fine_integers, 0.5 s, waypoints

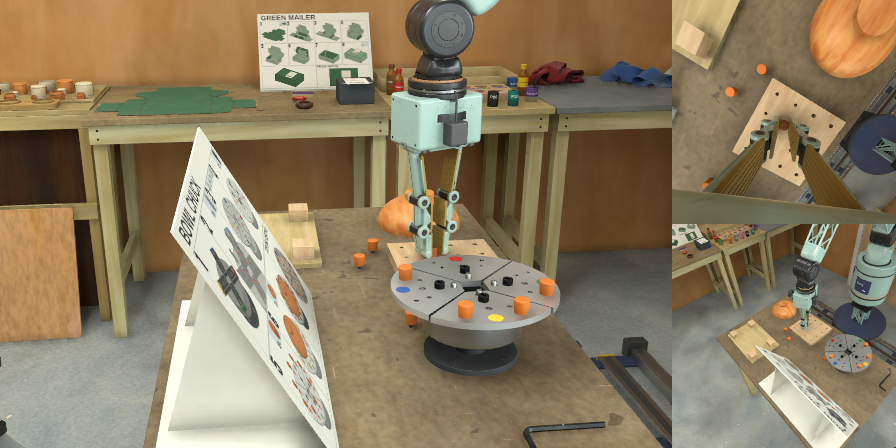R 827 69 47, 0 0 -100, -92 -38 0, 19. Base. Camera 1117 1251 507, -10 -94 -34, -99 11 -1
82730,6899,4684,-26093,17486,49,1894,0,0,0

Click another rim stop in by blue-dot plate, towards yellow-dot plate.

82737,7052,6267,-26091,17482,46,0,-5,4,-3
